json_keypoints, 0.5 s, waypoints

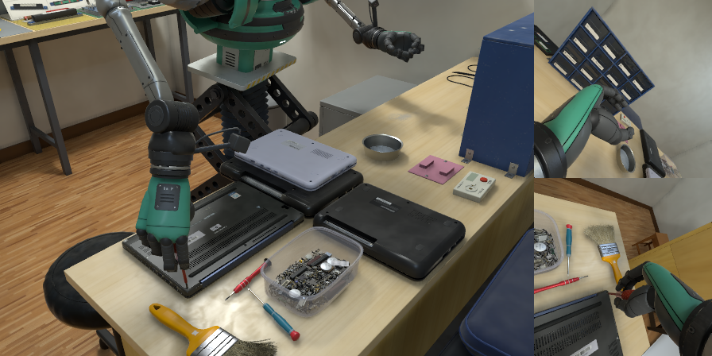R 318 -673 87, -18 13 -98, 51 -84 -20, 10, tips 16 33 124, 24 59 125, 6 57 125, -10 44 56, -22 42 50. L 363 211 207, 37 -93 -2, -93 -36 -3, 42, tips 15 -18 124, 23 -75 126, 6 -75 125, -10 -40 66, -21 -39 60. Base. Camera 765 -1092 584, -47 72 -51, 84 54 -2
{"right": {"points": [340.2, -688.3, 203.9, 310.7, -660.8, 89.9, 326.0, -685.7, 83.9], "thumb": [15.8, 33.0, 124.0], "index": [24.0, 58.9, 125.2], "middle": [6.3, 56.7, 124.6], "ring": [-9.9, 43.6, 55.9], "little": [-21.6, 42.3, 50.5]}, "left": {"points": [319.1, 323.1, 209.2, 334.2, 200.2, 205.7, 391.7, 222.7, 207.7], "thumb": [14.5, -18.1, 124.5], "index": [23.2, -74.8, 125.6], "middle": [5.9, -74.9, 125.4], "ring": [-10.2, -40.4, 66.1], "little": [-21.4, -38.8, 59.6]}, "base": [0.0, 0.0, 0.000]}

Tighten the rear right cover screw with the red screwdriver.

{"right": {"points": [323.9, -698.1, 201.3, 320.4, -661.4, 86.6, 316.3, -681.1, 82.3], "thumb": [16.3, 50.0, 118.0], "index": [22.6, 51.7, 123.2], "middle": [5.8, 51.2, 122.3], "ring": [-9.9, 43.6, 55.7], "little": [-21.2, 42.4, 50.5]}, "left": {"points": [319.4, 322.9, 209.2, 334.3, 200.0, 205.7, 392.1, 222.6, 207.7], "thumb": [14.6, -18.2, 124.5], "index": [23.2, -74.9, 125.5], "middle": [5.9, -75.0, 125.4], "ring": [-10.2, -40.5, 65.6], "little": [-21.1, -38.8, 59.6]}}
